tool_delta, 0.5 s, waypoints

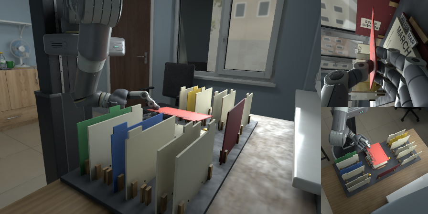R -19 225 764, 99 15 -8, -16 98 -13, 0, tips 0 -11 175, 30 9 177, 0 9 178, -30 8 177. Base. Camera 342, 1 27 96, 100 -4 0

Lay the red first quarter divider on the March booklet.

R497518502497501495501t500526486i500487494m500486494r500488494 B500500500
